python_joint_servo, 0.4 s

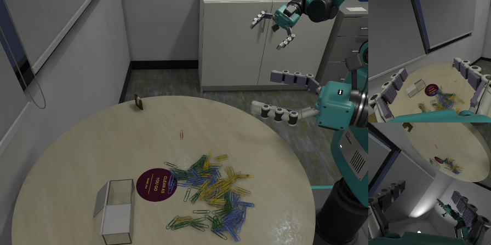R joints 60 14 148 74 103 62, 388 -319 273, 70 66 -27, -71 59 -39, 116. L joints 27 -4 133 84 57 92, 533 195 386, 86 -50 -8, -50 -87 -1, 116. Torso joints 82. Camera 693 663 703, 0 -76 -65, -100 1 -1
right.servo_j([1.047, 0.246, 2.592, 1.291, 1.798, 1.086])
right.gripper.move(0.116)
left.servo_j([0.474, -0.064, 2.322, 1.472, 1.000, 1.613])
left.gripper.move(0.116)
torso.move(0.082)

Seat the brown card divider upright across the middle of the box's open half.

right.servo_j([1.046, 0.238, 2.581, 1.290, 1.797, 1.086])
left.servo_j([0.475, -0.074, 2.308, 1.471, 1.001, 1.613])
torso.move(0.074)
